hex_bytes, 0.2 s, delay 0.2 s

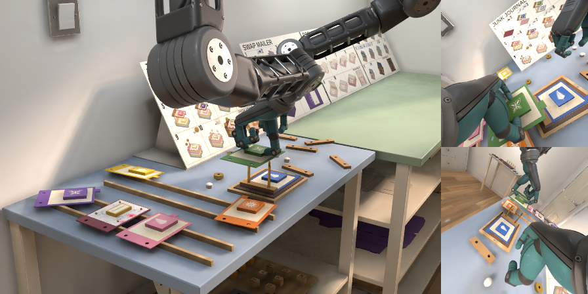R 146 416 1335, 0 100 0, -53 0 -85, 17, tips 17 24 107, 17 69 108, 6 44 74, -10 40 66. L 78 387 1109, 1 100 1, 83 0 -56, 25, tips 17 -19 107, 17 -74 107, 6 -45 63, -10 -42 56. Base. Camera 496, 0 32 95, 100 0 0

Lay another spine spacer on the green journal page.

74B5C989F800800800D328008008008008008008008008008008008009F07BF80F800800800E62800800800800800800800800800800800800800800800
